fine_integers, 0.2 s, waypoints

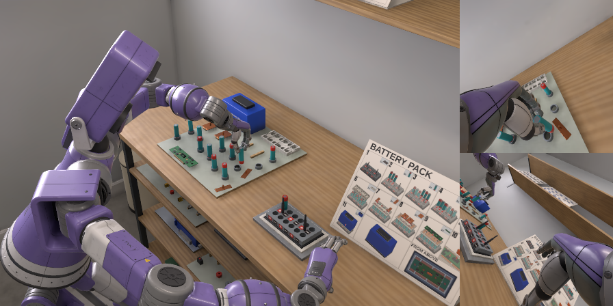R 657 -246 151, 56 48 -68, 21 71 68, 96, tips 15 -12 123, 21 106 124, 4 106 125, -13 107 122. L 485 349 120, 0 1 -100, -74 -67 -1, 11, tips 15 -33 124, 24 -59 125, 6 -59 126, -10 -40 60. Base. Camera 367 -1087 1105, 4 82 -57, 100 -8 -3
65655,-24572,15150,5615,24411,8864,9600,1502,-1209,12305,2109,10570,12422,398,10638,12530,-1252,10678,12160,48453,34883,11956,-28672,12666,10,1089,1511,-3301,12433,2382,-5884,12527,640,-5895,12583,-991,-4031,6035,0,0,0

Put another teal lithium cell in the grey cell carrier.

65649,-24569,15145,5613,24411,8873,9600,1492,-1200,12307,2112,10562,12425,393,10631,12533,-1256,10666,12164,50631,30556,14420,-28699,12610,26,0,1575,-4319,12161,2292,-5450,12387,637,-5249,12285,-992,-4033,5843,-2,4,1
